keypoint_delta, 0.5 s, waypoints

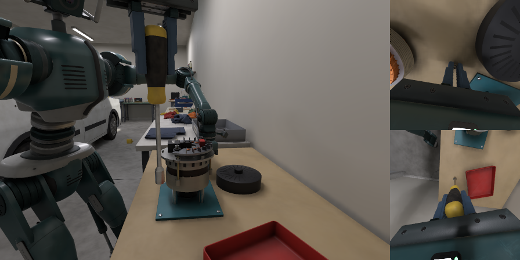R -55 -37 281, 0 100 2, 89 -1 46, 29. L 49 301 731, -1 100 1, 29 1 -96, 9. Base. Camera 327, 0 19 98, 100 0 0

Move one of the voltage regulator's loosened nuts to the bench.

R500500500525499513474500486 L499513500506500485497500514
